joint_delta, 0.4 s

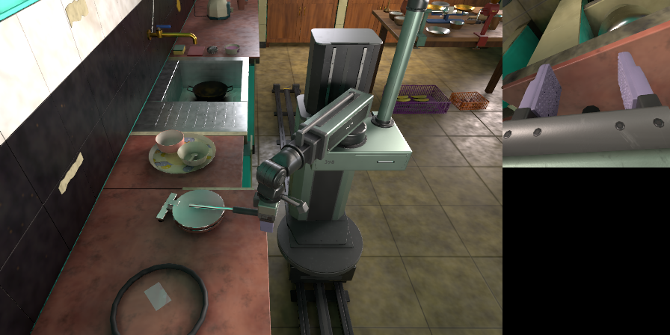R joints 41 27 27 0 -90 63, 396 -296 49, 0 0 -100, 97 -24 0, 65. Torso joints 537. Base. Camera 1083 -351 840, -76 0 -65, 0 100 0

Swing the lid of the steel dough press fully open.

R534507507500500471471 T501
